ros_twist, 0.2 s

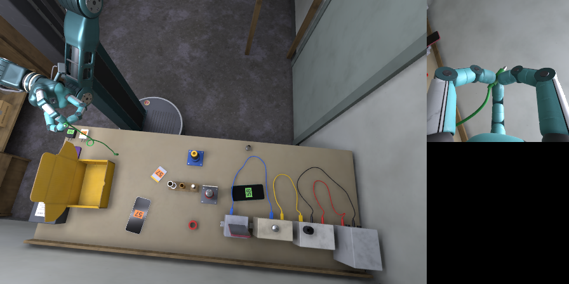R 186 -427 548, 72 -69 7, -64 -62 45, 8, tips 0 -13 136, 8 5 135, -12 7 136. Base. Camera 595 -578 1072, -3 30 -95, 99 15 1

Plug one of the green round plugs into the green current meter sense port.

twist: {linear: {x: -0.005, y: 0.007, z: 0.172}, angular: {x: -0.08, y: -0.08, z: 0.03}}
gripper: {position: 0.000}
thumb: {thumb_x: 0.000, thumb_y: 0.005, thumb_z: 0.000}
index: {index_x: 0.000, index_y: 0.000, index_z: 0.000}
middle: {middle_x: -0.005, middle_y: 0.000, middle_z: 0.005}
cmd_vel: {linear: {x: 0.000, y: 0.000}, angular: {z: 0.00}}
